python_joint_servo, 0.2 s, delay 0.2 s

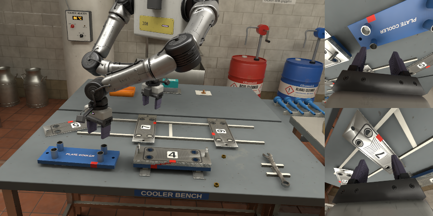R joints 39 6 -100 113 38 -99 104, 185 70 129, -1 -2 -100, -8 100 -2, 59. L joints 69 22 -105 78 74 -63 -112, 536 99 125, 2 -2 -100, 8 -100 2, 59. Torso joints 573. Base. Camera 1094 803 606, -74 -54 -39, -61 79 5
right.servo_j([0.676, 0.100, -1.749, 1.971, 0.669, -1.722, 1.819])
right.gripper.move(0.059)
left.servo_j([1.205, 0.382, -1.830, 1.366, 1.284, -1.103, -1.963])
left.gripper.move(0.059)
torso.move(0.573)
base.move(0.000, 0.000, 0.000)

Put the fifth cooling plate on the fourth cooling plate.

right.servo_j([0.675, 0.096, -1.748, 1.967, 0.669, -1.721, 1.818])
left.servo_j([1.206, 0.385, -1.831, 1.369, 1.283, -1.103, -1.962])
base.move(0.038, -0.051, -0.238)
